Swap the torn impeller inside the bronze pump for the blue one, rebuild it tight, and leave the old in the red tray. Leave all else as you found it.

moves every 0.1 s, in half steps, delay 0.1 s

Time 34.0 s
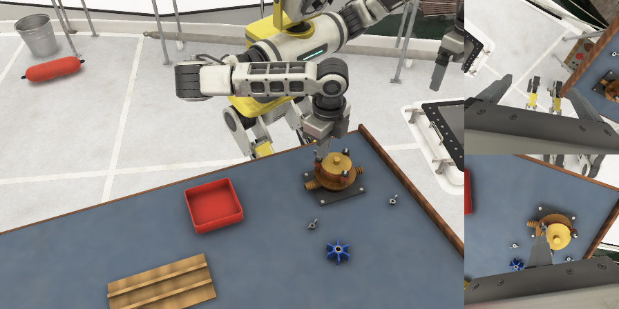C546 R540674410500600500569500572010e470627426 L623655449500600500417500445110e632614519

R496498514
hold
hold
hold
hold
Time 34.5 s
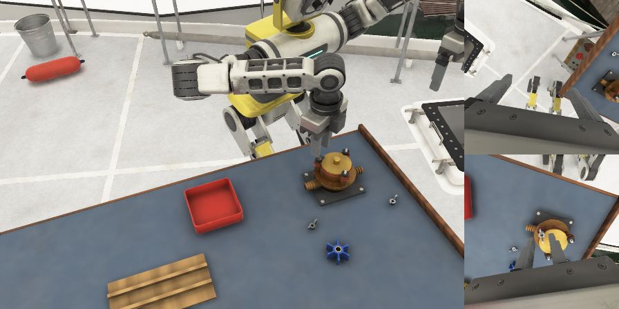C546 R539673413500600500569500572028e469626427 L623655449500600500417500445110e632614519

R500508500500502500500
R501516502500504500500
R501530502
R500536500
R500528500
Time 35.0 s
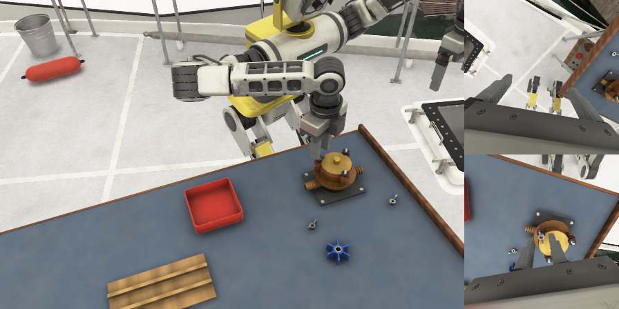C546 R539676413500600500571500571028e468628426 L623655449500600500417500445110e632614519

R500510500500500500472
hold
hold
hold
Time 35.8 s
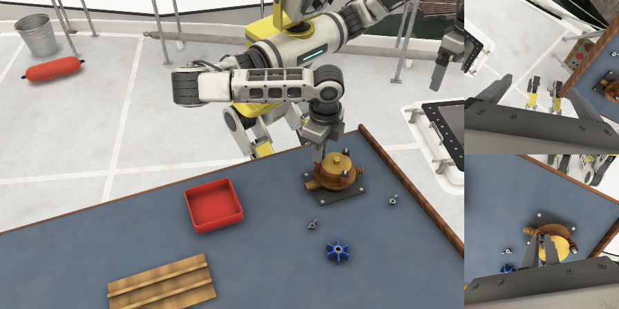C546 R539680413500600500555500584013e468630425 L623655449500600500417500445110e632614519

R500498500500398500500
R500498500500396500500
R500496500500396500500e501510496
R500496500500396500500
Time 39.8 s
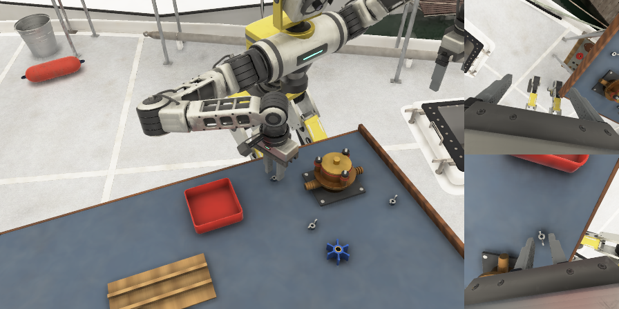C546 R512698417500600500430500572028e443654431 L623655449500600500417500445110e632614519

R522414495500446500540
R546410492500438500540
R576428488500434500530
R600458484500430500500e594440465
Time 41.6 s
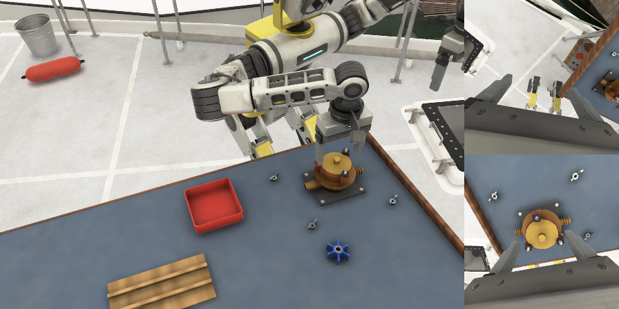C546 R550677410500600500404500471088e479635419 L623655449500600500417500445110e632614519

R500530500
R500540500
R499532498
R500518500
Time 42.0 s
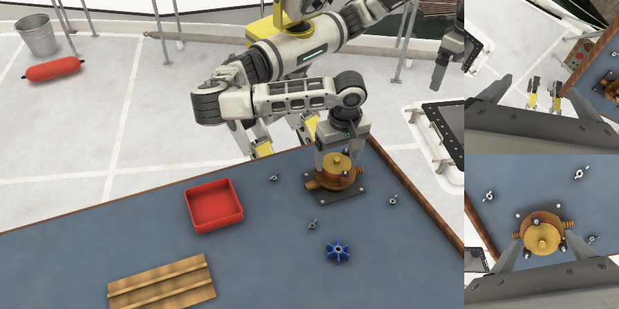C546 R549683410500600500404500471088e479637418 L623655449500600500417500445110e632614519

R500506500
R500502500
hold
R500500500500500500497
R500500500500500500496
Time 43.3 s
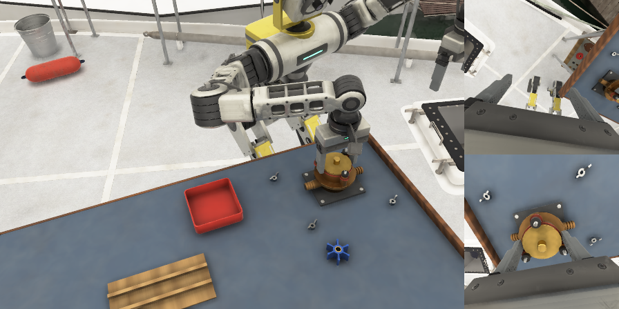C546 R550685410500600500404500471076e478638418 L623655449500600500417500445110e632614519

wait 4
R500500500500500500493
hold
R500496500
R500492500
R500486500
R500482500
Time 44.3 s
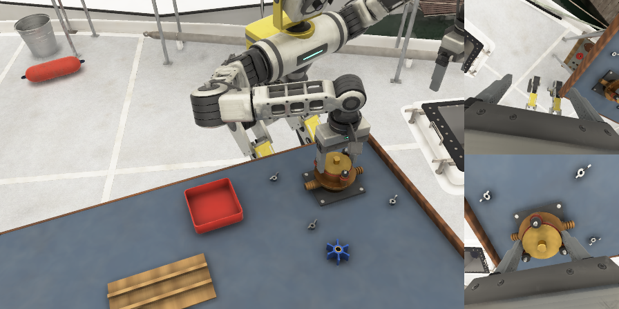C546 R549684410500600500404500471075e478638418 L623655449500600500417500445110e632614519

R500480500
R500476500
R501472502
R502468499
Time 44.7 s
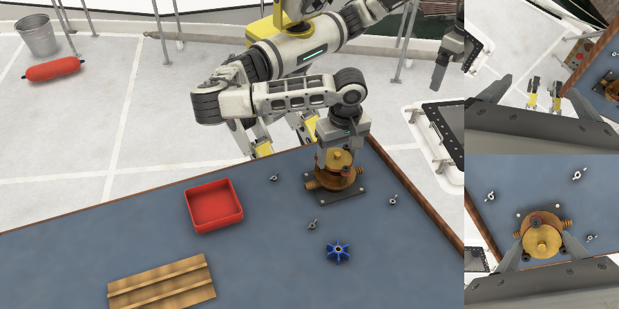C546 R549680410500600500404500471075e479637418 L623655449500600500417500445110e632614519

R501468497e504482507
R502472493
R508482487
R512490479
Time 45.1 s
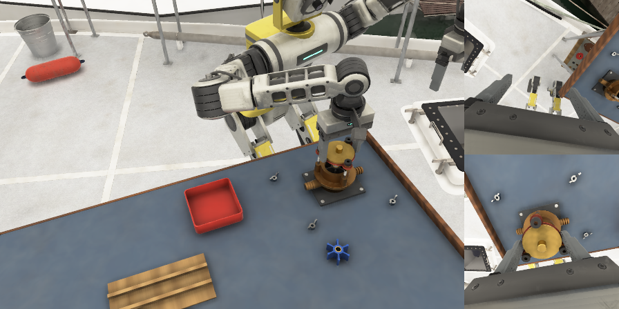C546 R550674409500600500404500471075e480634419 L623655449500600500417500445110e632614519

R517496469
R522498459
R528500449
R531500440
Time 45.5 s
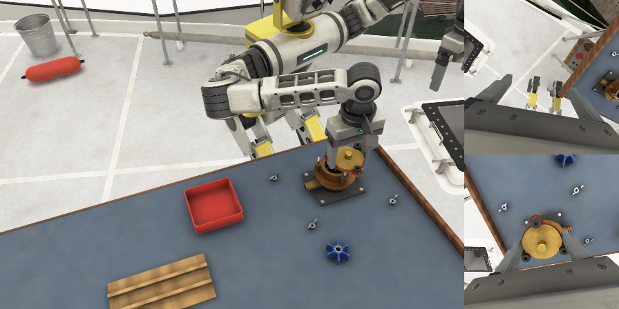C546 R554673401500600501404500471075e485634418 L623655449500600500417500445110e632614519

R535500434
R537502431
R534508436
R529516446
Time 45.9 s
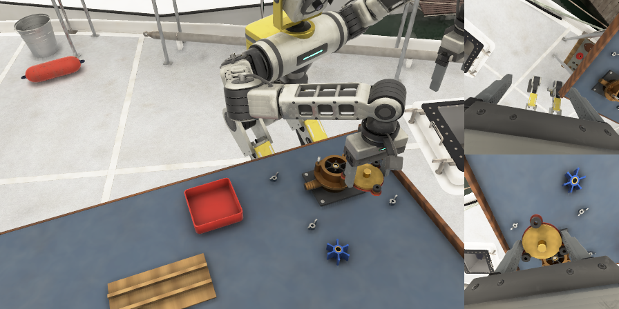C546 R561674387500600501404500471075e497635418 L623655449500600500417500445110e632614519

R524524457
R520530464
R515540470
R512548477
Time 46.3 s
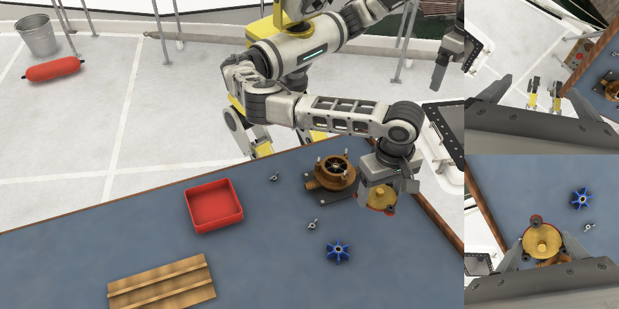C546 R566680378500600501404500471075e507639418 L623655449500600500417500445110e632614519

R508556487
R504562492e496520493
R501560497
R500552500
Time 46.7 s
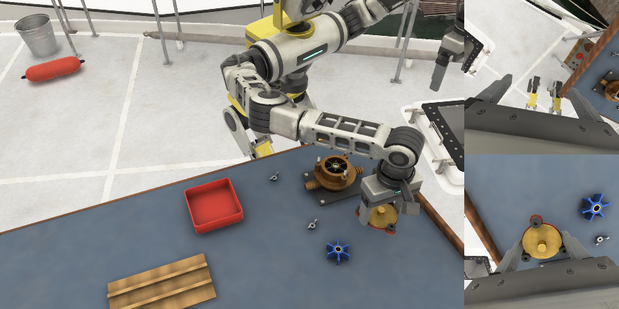C546 R568692375500600500404500471075e509644416 L623655449500600500417500445110e632614519

R501544502
R500538500
R500526500
R500514500
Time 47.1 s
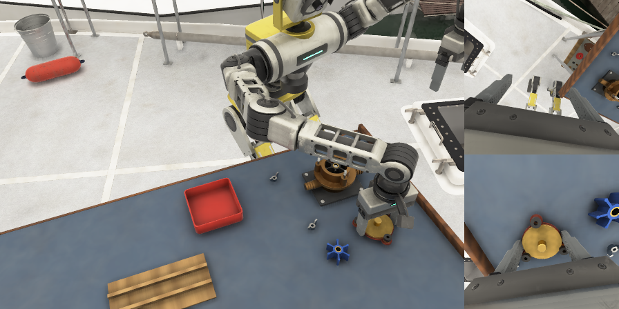C546 R568702375500600500404500471075e507648415 L623655449500600500417500445110e632614519

R500504500
R500504500500500500513
hold
hold
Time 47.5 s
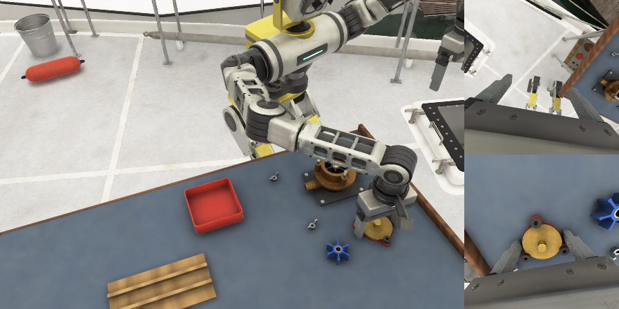C546 R568703375500600500404500471088e507649414 L623655449500600500417500445110e632614519

R498502501
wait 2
R498494501500500500500
R500484500
R500468500
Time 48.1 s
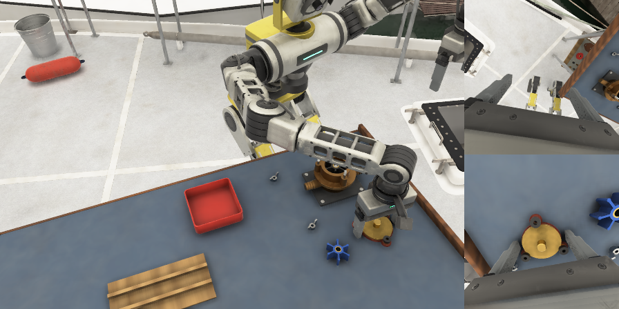C546 R568702375500600500404500471088e507649414 L623655449500600500417500445110e632614519

R502456499
R500438500
R497424505
R488408523
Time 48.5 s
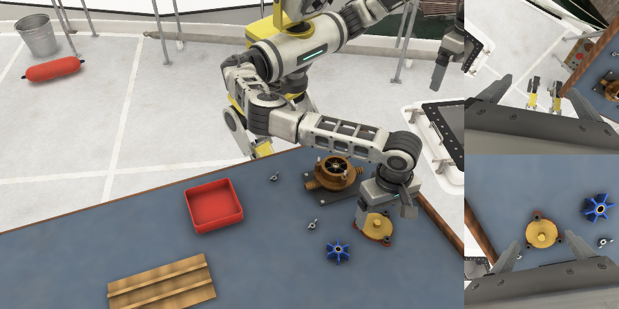C546 R568691375500600500404500471088e508645416 L623655449500600500417500445110e632614519

R477404545
R462428571
R451460589e411468504
R445484602e405480506
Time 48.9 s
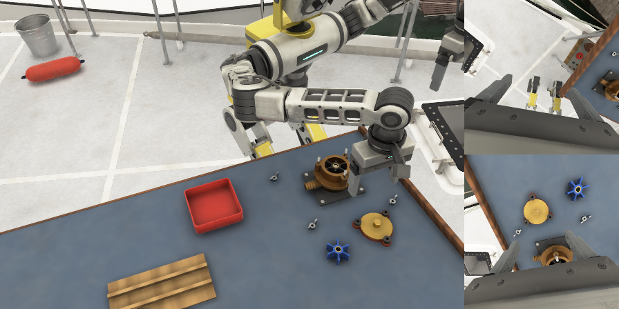C546 R562674387500600499404500471088e501636418 L623655449500600500417500445110e632614519

R442496607e410488508
R450514592
R465530566
R482544535
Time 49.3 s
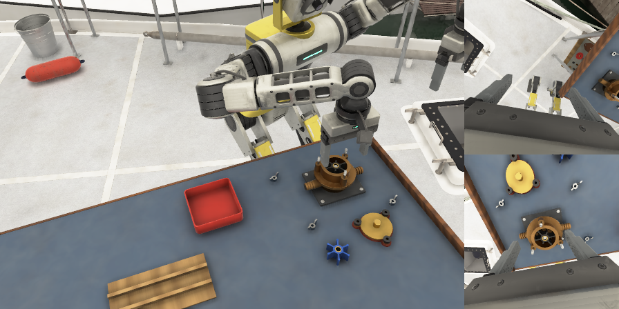C546 R551675407500600499404500471088e482634419 L623655449500600500417500445110e632614519

R494552513
R500554500
R500552500
R500540500
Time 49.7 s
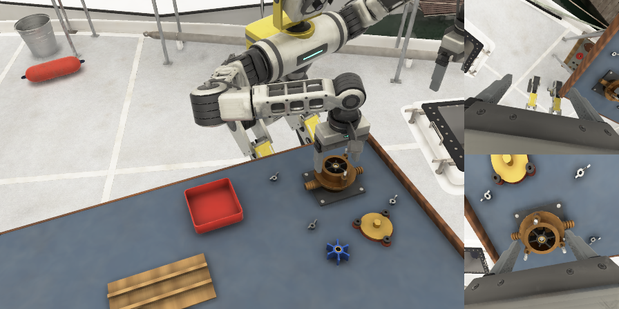C546 R550685410500600500404500471088e478638418 L623655449500600500417500445110e632614519

R500524500
hold
R500502500500500500460
R500500500500500500460
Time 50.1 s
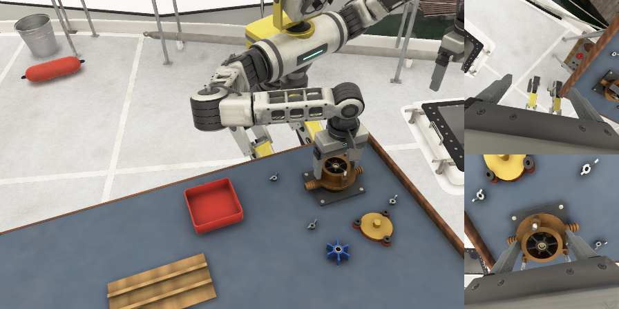C546 R549690410500600500404500471088e478640417 L623655449500600500417500445110e632614519

R500500500500500500460
R500500500500500500490
R500500500500500500490
R500500500500500500490
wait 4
R500484500
R500470500
R502454499
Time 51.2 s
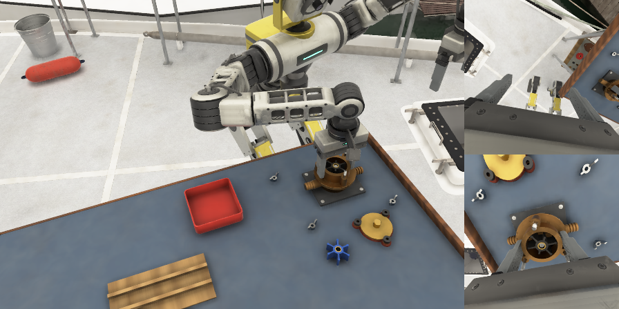C546 R549689410500600500404500471070e478640417 L623655449500600500417500445110e632614519

R500444500e505474509
R500442500e506472511
R496446499
R477460487
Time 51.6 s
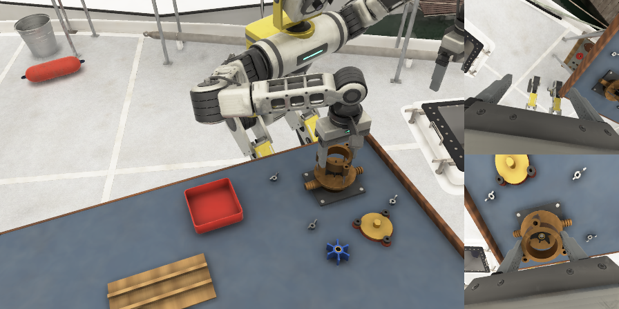C546 R549679410500600500404500471070e479636419 L623655449500600500417500445110e632614519

R449474472
R421488456
R401498448
R394510444e421532517
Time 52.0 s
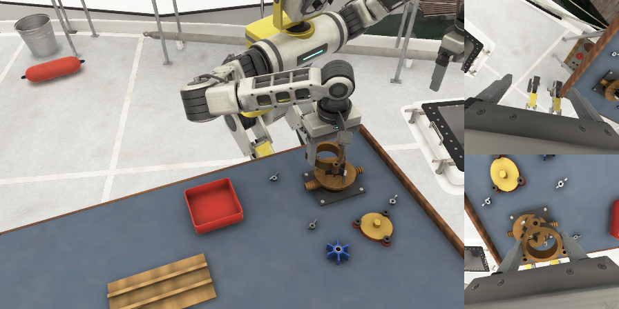C546 R539673405500600500404500470070e471637420 L623655449500600500417500445110e632614519

R398528445e428534519
R421560456e440540517
R446588471
R472592486
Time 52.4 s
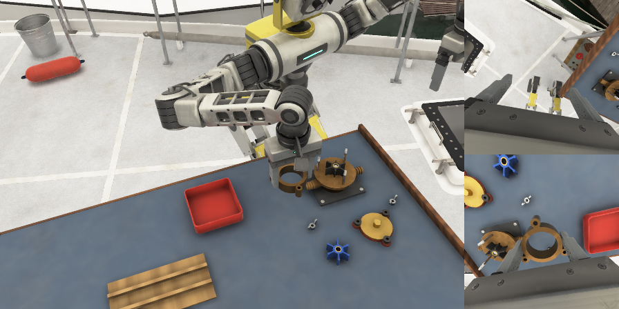C546 R519680393500600500404500471070e456645424 L623655449500600500417500445110e632614519

R491578497
R500556500
R503540501
R500524500
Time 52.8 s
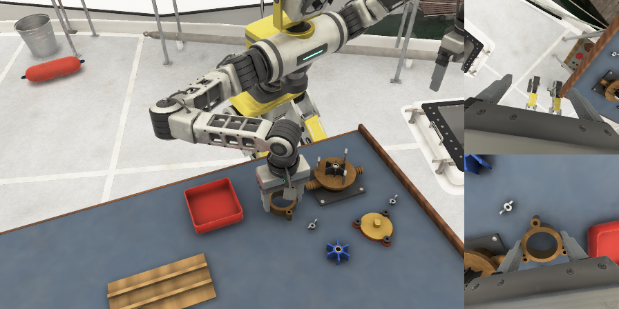C546 R515696392500600500404500471070e452652425 L623655449500600500417500445110e632614519

R500514500
hold
R501502502500500500516
hold
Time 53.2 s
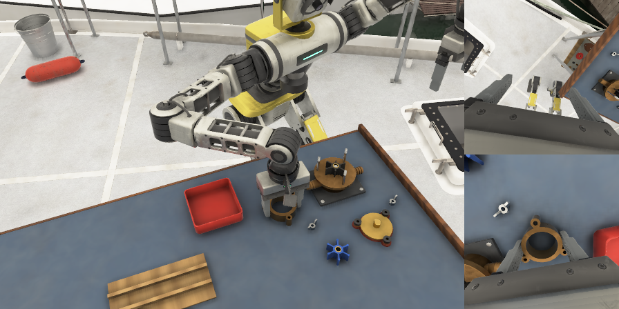C546 R515701392500600500404500471070e451653425 L623655449500600500417500445110e632614519

hold
hold
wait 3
R500492500
R500482500
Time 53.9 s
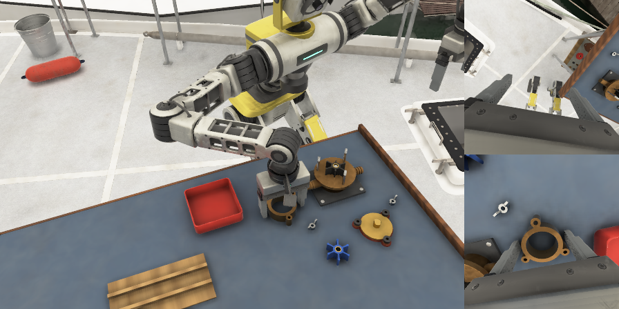C546 R515702392500600500404500471086e451653425 L623655449500600500417500445110e632614519

R500468500
R500456500
R502442499
R507426502500500500480e513468500
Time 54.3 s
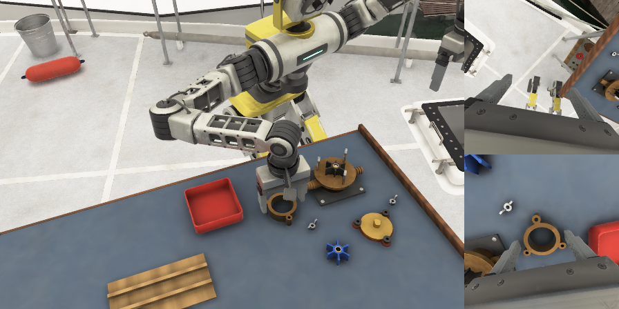C546 R515695392500600500404500471086e452652425 L623655449500600500417500445110e632614519

R526412515
R549410528
R577434542
R597466553
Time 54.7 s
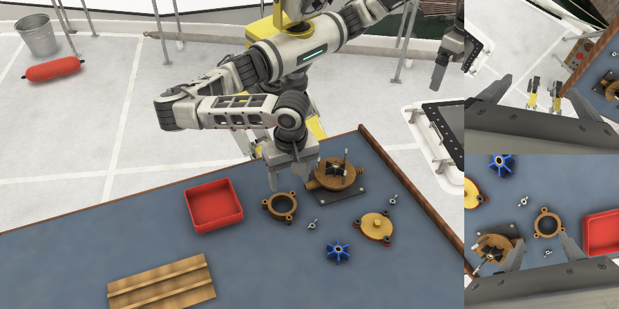C546 R521678395500600500404500471066e458644423 L623655449500600500417500445110e632614519

R605488558e575462484
R603500559e576466488
R582516547e560480491
R554532531
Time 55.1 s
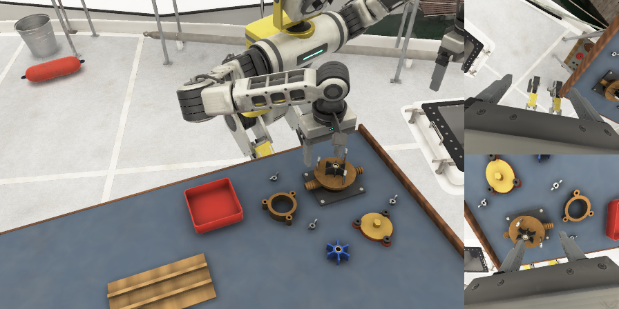C546 R542673406500600500404500471066e473635420 L623655449500600500417500445110e632614519

R525542513
R508548504
R500550500
R500548500
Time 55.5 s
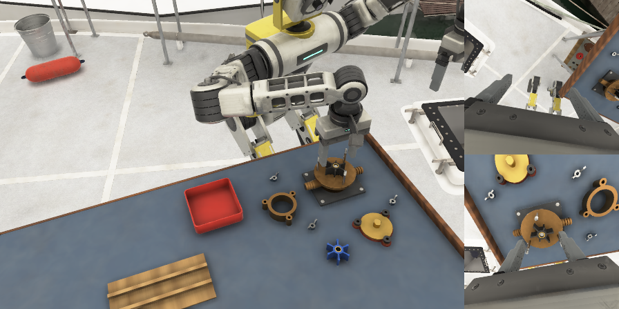C546 R549681410500600500404500471066e479637418 L623655449500600500417500445110e632614519

R499534498
R499518498
R500508500
R500502500500500500474
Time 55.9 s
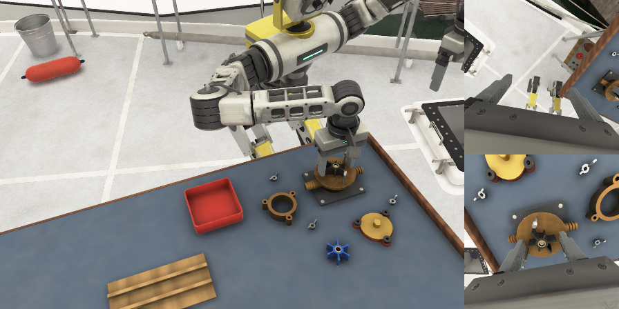C546 R549689410500600500404500471066e478640417 L623655449500600500417500445110e632614519

hold
hold
hold
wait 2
R500488500
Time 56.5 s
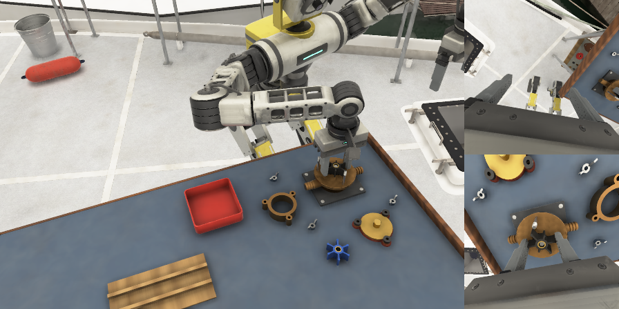C546 R549689410500600500404500471051e478640417 L623655449500600500417500445110e632614519

R500476500
R500460500
R500450500e503476510
R501444502
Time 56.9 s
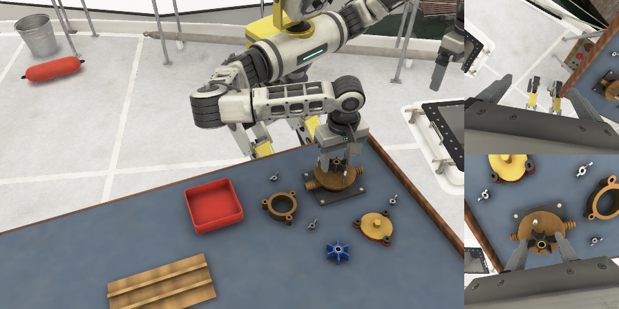C546 R549684410500600500404500471051e478638418 L623655449500600500417500445110e632614519

R496448499
R473464494
R441480487
R410492481
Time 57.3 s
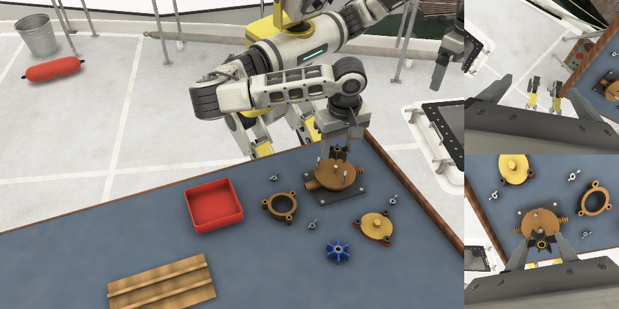C546 R549675410500600500404500470051e477635420 L623655449500600500417500445110e632614519

R390498477
R381500476e406534528
R380500474e412534535
R381500476
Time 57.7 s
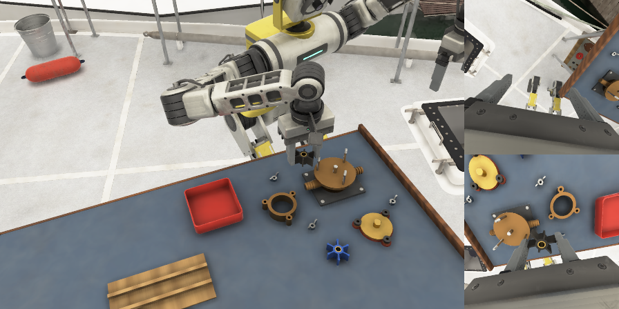C546 R525673405501600500404501471051e459641424 L623655449500600500417500445110e632614519

R383502475
R403502479
R423500483e461516529
R434498486e466500532
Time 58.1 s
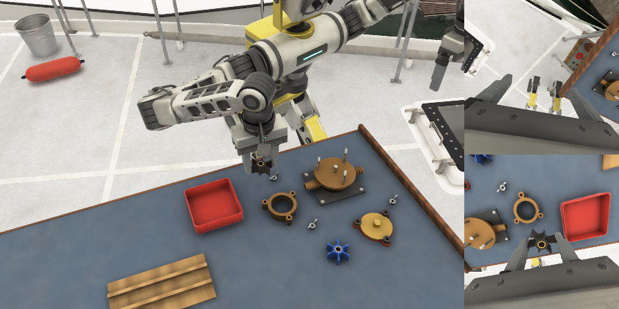C546 R501673401501600500404501471051e444650431 L622655449500600500417500445110e632614519

R437500487e467498534
R436506485e472502530
R444508484e475506527
R468506492e486506515
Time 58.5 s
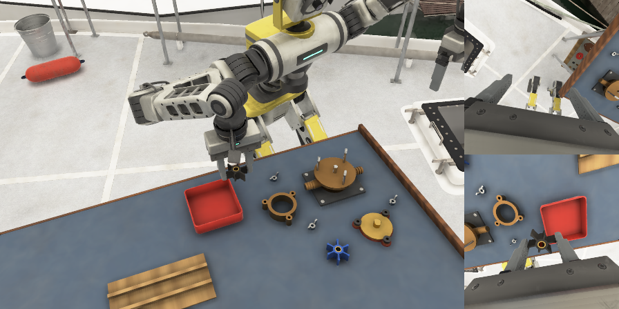C546 R487674398500600500404500470051e437651438 L623655449500600500417500445110e632614519

R489502497e496500506
hold
hold
hold
